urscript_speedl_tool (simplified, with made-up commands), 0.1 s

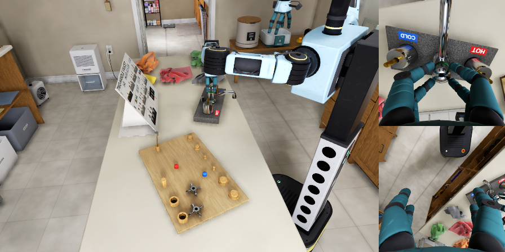R 451 399 1337, 0 100 0, -70 0 -71, 112, tips 19 -66 131, 19 66 131, -19 66 131, -19 -66 131. L 91 649 1182, 0 100 0, -5 0 -100, 26, tips 18 21 131, 19 -21 131, -19 -21 131, -19 21 131. Base. Camera 767, -2 61 80, 100 4 0

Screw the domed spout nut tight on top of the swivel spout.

right: speedl(in_tool([0.000, 0.000, 0.000, 0.00, 0.00, 0.00]), a=5)
right: rq_move(0)
right: set_thumb([0.000, 0.000, 0.000])
right: set_index([0.000, 0.000, 0.000])
right: set_middle([0.000, 0.000, 0.000])
right: set_ring([0.000, 0.000, 0.000])
left: speedl(in_tool([0.000, 0.000, 0.000, 0.00, -0.01, -2.07]), a=5)
left: rq_move(195)
left: set_thumb([0.000, 0.000, 0.000])
left: set_index([0.000, 0.000, 0.000])
left: set_middle([0.000, 0.000, 0.000])
left: set_ring([0.000, 0.000, 0.000])
set_base([0.000, 0.000, 0.00])
